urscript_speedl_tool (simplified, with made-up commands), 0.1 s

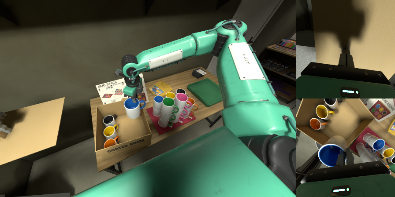R -71 416 361, -1 100 2, 36 -1 93, 6. L -662 446 195, 0 100 -1, 92 0 40, 2. Base. Head -22 48. Camera 804, 0 75 67, 100 0 0

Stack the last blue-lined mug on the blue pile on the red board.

right: speedl(in_tool([-0.067, 0.161, -0.034, -0.01, -0.01, 0.71]), a=5)
right: rq_move(255)
left: speedl(in_tool([0.000, 0.000, 0.000, 0.00, 0.00, 0.00]), a=5)
left: rq_move(255)
set_base([0.000, 0.000, 0.00])
set_head([0.00, 0.00])
